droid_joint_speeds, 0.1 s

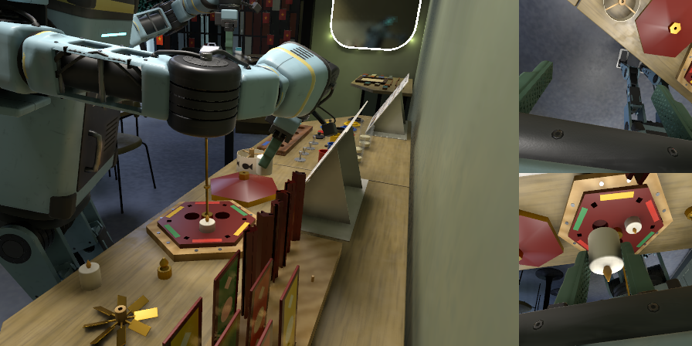R joints 95 23 -83 78 106 -100 74, 455 -96 196, -41 12 -90, -29 -96 1, 34. L joints 128 70 -88 114 -70 110 -132, 362 363 389, 0 0 -100, 0 -100 0, 110. Torso joints 496. Base. Camera 381 -861 468, 7 93 -37, 100 -6 4

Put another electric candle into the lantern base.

[-0.06, -0.02, -0.02, 0.11, -0.02, -0.05, -0.20, 0.78, 0.00, 0.00, 0.00, 0.00, 0.00, 0.00, 0.00, 0.00, 0.001, 0.000, 0.000, 0.00]
